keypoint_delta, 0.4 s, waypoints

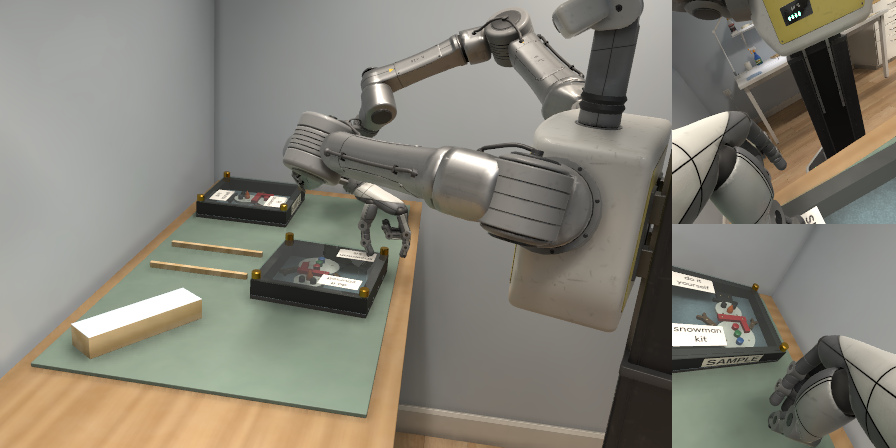R 48 515 1722, 0 100 0, -55 0 83, 5, tips 17 40 134, 25 61 135, 7 62 136, -11 43 72. L 144 562 1363, 10 96 -25, -95 16 27, 36, tips 13 -13 133, 16 -84 136, 7 -47 80, -11 -44 71. Base. Camera 635, 2 35 94, 100 -6 0

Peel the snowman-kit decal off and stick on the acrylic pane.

R500501501502500496497501503t500500500i500500500m500500500r500500500 L502502500507499497494501501t501492502i500500500m500500500r500500500 B500500500
